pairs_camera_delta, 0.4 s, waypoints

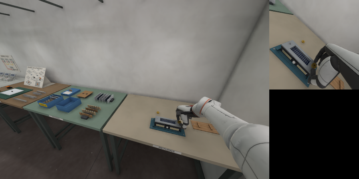R 327 245 655, 1 88 48, 9 -48 87, 15, tips 24 40 155, 24 93 156, 9 61 105, -14 57 94, -31 55 85. Base. Camera 576, 0 -89 -45

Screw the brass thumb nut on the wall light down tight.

position x=+0 y=-1 z=+2 rotation rx=+0.5 ry=-21.0 rz=-10.1 grip=+1 thumb thumb_x=+0 thumb_y=+0 thumb_z=+1 index index_x=+0 index_y=+0 index_z=+0 middle middle_x=+0 middle_y=+0 middle_z=+0 ring ring_x=+0 ring_y=+0 ring_z=+0 little little_x=+1 little_y=+0 little_z=+0 | base forward=+0 left=+0 turn_left=+0.0
